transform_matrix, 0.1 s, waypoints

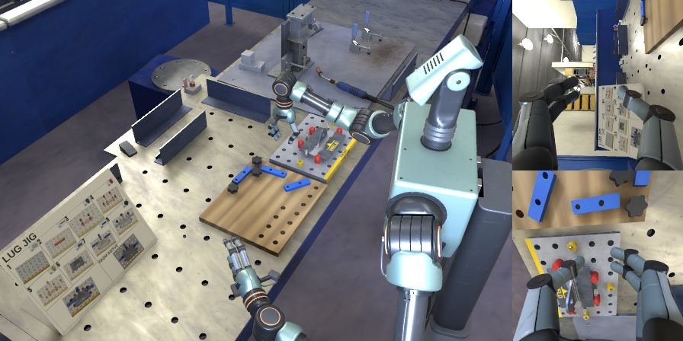R 529 -462 126, -1 1 -100, 97 -26 -1, 37, tips 0 -28 145, 12 26 146, -12 26 146. L 501 200 256, 65 -76 2, 5 2 -100, 55, tips 0 37 145, 12 -35 146, -12 -35 146. Base. Camera 168 953 1283, 24 -70 -67, -96 -29 -3
right matrix: 0.261 0.965 -0.006 0.529 0.965 -0.261 0.005 -0.462 0.004 -0.007 -1.000 0.126; gripper: 0.037; thumb: 0.000 -0.028 0.145; index: 0.012 0.026 0.146; middle: -0.012 0.026 0.146
left matrix: -0.754 0.047 0.655 0.501 -0.655 0.019 -0.756 0.200 -0.048 -0.999 0.016 0.256; gripper: 0.055; thumb: 0.000 0.037 0.145; index: 0.012 -0.035 0.146; middle: -0.012 -0.035 0.146
base: 0.000 0.000 0.000

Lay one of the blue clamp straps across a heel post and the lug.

right matrix: 0.220 0.975 -0.011 0.590 0.975 -0.220 0.003 -0.395 0.000 -0.011 -1.000 0.126
left matrix: -0.755 0.047 0.654 0.500 -0.654 0.021 -0.756 0.200 -0.049 -0.999 0.015 0.256; index: 0.012 -0.036 0.146; middle: -0.012 -0.036 0.146
